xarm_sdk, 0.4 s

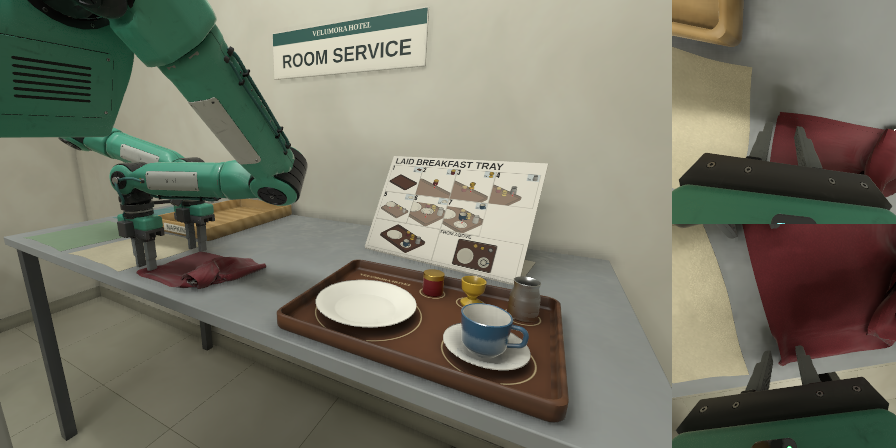R 283 129 25, 0 -1 -100, -1 -100 1, 34. L 435 133 27, -1 0 -100, 0 -100 0, 33. Base. Camera -176 -677 335, 84 49 -25, 51 -86 0
right.set_servo_cartesian([283.2, 129.4, 25.0, 179.4, 0.0, -0.4])
right.set_gripper_position(266)
left.set_servo_cartesian([435.3, 132.7, 26.9, 179.8, 0.3, 0.0])
left.set_gripper_position(251)
base.move(0.0, 0.0, 0.0)

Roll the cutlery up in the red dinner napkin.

right.set_servo_cartesian([283.2, 129.6, 11.3, 179.4, -0.1, -0.4])
left.set_servo_cartesian([434.6, 132.8, 13.0, 179.7, 0.2, 0.0])
base.move(-0.1, 0.1, 0.0)
